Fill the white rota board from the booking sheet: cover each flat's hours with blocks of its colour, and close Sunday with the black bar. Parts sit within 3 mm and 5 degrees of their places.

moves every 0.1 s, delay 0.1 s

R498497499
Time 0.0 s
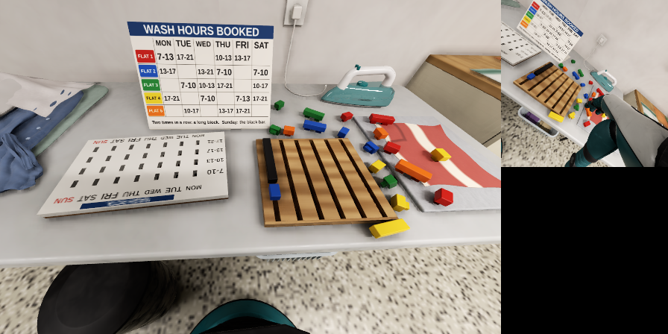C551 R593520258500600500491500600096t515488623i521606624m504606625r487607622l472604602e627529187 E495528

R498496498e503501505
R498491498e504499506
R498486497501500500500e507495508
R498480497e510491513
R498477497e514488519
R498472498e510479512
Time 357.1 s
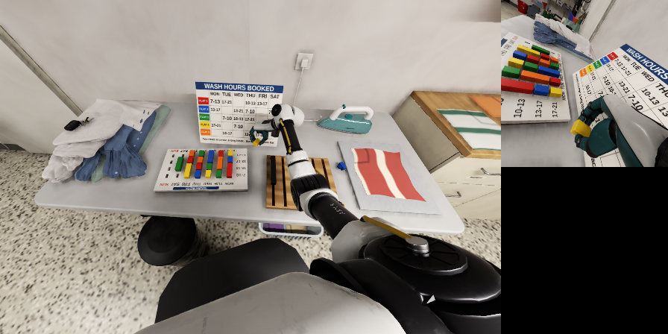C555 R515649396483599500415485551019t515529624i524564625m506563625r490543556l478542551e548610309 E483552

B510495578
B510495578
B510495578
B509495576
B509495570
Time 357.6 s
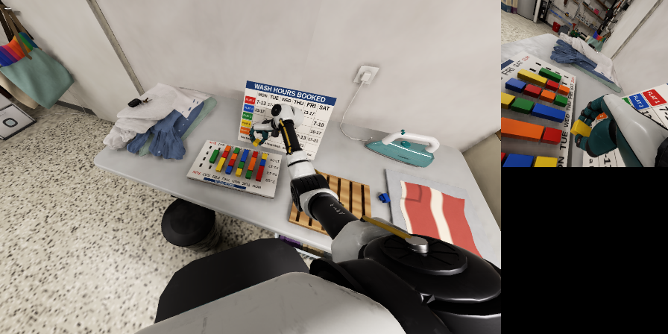C555 R515649396483599500415485551019t514529624i524564625m506563625r490543556l478542551e550610307 E483552

B508495563
B507496553
B505497543
B504498532
B503499520
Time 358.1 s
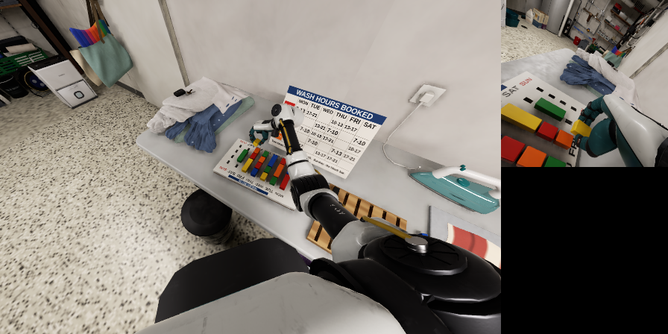C555 R515649396483599500415486551019t514529624i524564625m506563625r490543556l478542551e550610306 E483552

B501500508
hold
hold
hold
hold
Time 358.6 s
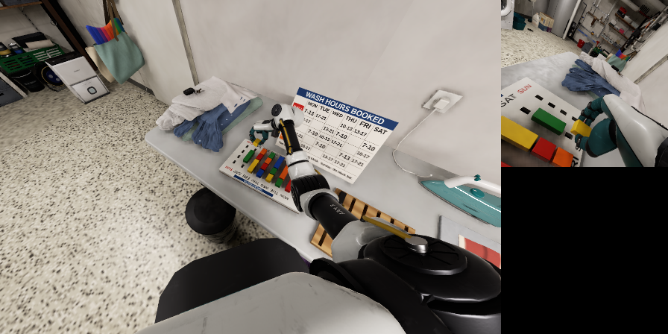C555 R515648396483599500415485551019t514529624i524564625m506563625r490543556l478542551e550610307 E483552

hold
hold
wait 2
R498500498500499499500
R496502498501498499500
R494503499501498499500
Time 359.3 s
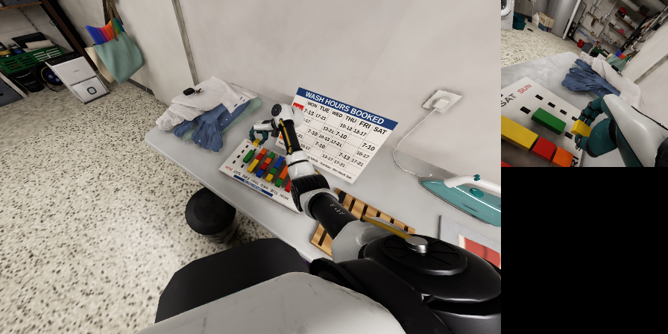C555 R515649396483599500415486550019t514529624i524564625m506563625r490543556l478542551e550610307 E483552

R495503499501498499500
R497503499
R499504498
R500505498
R499505498
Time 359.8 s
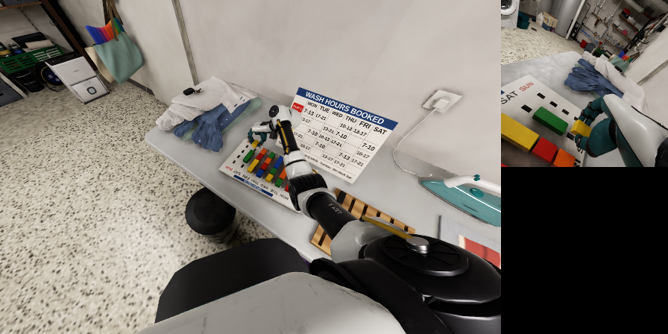C555 R514651396484599500413486548019t514529624i524564625m506563625r490543556l478542551e548609307 E483552

R499504499
R499504499
R500504499
R499504498
R499504498
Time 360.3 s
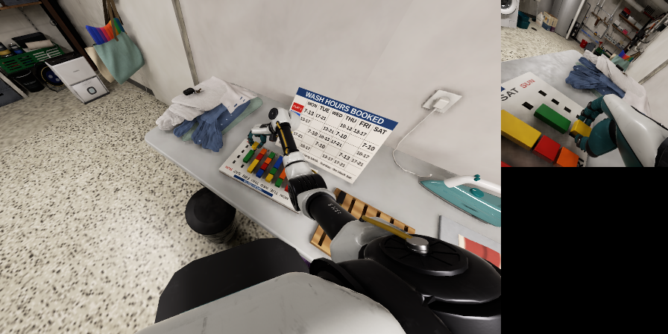C555 R513654396484599500413486548019t514529624i524564625m506563625r490543556l478542551e548610307 E483552

R499504498
R500504499
R501502500
R502500500501500497500
R503500500501500494500
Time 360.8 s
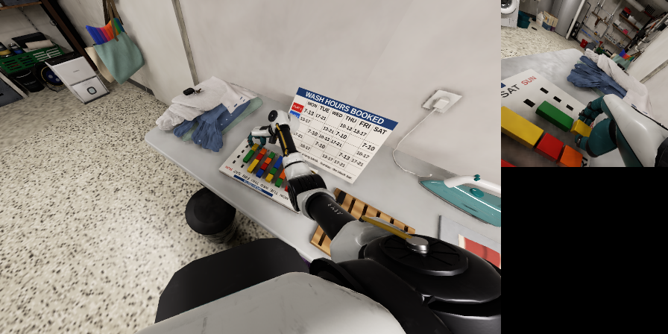C555 R513657396484599500413486548019t515529624i524564625m506563625r490543556l478542551e548610307 E483552

R499500499501500490500
R497500499501501488500
R495502499500501490500
R497503499499500494500
R498504499
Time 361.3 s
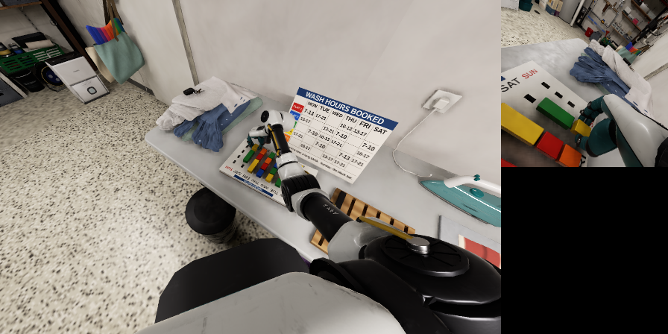C555 R514658396498600501413498549019t515530624i524564625m506563626r490543556l478542551e543610307 E483552

R498503499500500499500
R499502499
hold
R499499499
hold
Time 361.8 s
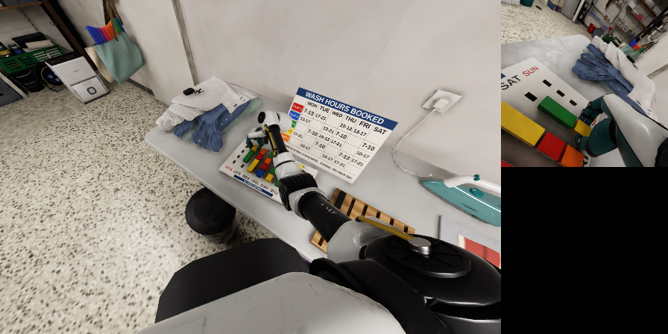C555 R513660396501600500412500548019t515529624i524564625m506563626r490543556l478542551e541609308 E483552

hold
R499498499t501508498i499496499m500495498
Rt500501500i500500501m500500501
R499497499t500498500i500502500m500502500
R500495499t500496500i500504500m500504500
R500488499t500496499i500505499m500505499
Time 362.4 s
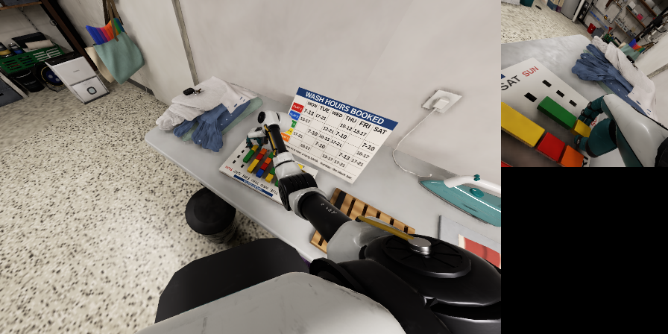C555 R513660396501600500412500548023t515527625i524565625m506565626r490543556l478542551e541609307 E483552

R500477499t500497500i500503500m500505500
R499463498m500503500r500499502l500500503
R499452498r500498506l501498505
R499446499r500498505l501497505
R500448499r500497504l501498504
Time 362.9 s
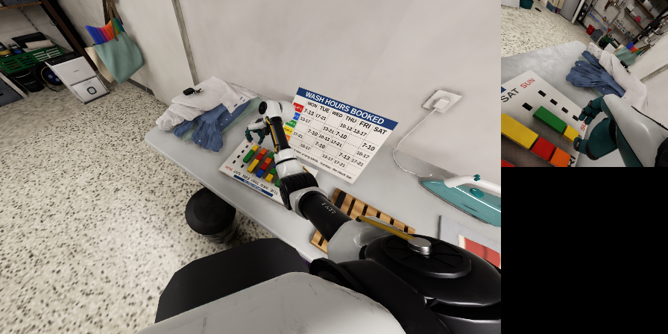C555 R513645396501600501413500548031t515524625i524569625m506570626r490541560l478541555e542609308 E483552

R500456499r500498503l500500503
R500466499r500499503l500500502
R499480499l500500502
hold
Rr500501501
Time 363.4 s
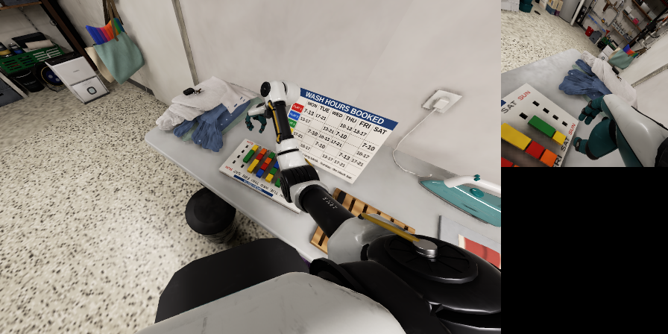C555 R513629396501600501413500549031t515524625i524569625m506570626r490539564l478539558e542605311 E483552

Rr500501501
Rr500501501
Rr500500501
Rr500500501
R499498498
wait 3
R499501499
R499509499e501510501
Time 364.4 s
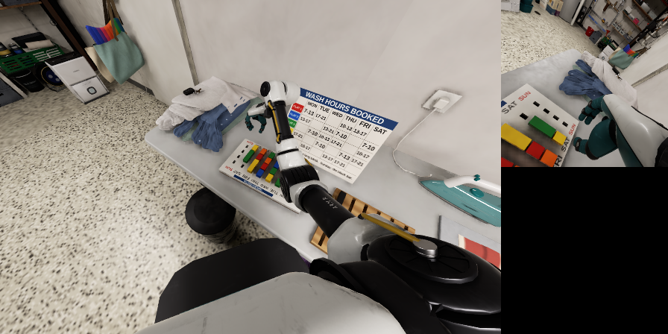C555 R513628396501600500412500548031t515524625i524569625m506570626r490540566l478539559e541605311 E483552

R499519498e501521501
R500526498e501529501
R500524499e502528502
R500518499e501526503
R499510499e501522504
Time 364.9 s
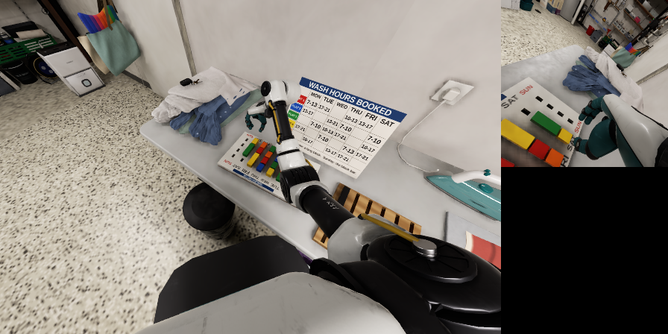C556 R514630392501600500412501548031t515524625i524569625m506570626r490540566l478539559e543605308 E483552

R499500499
hold
hold
hold
hold
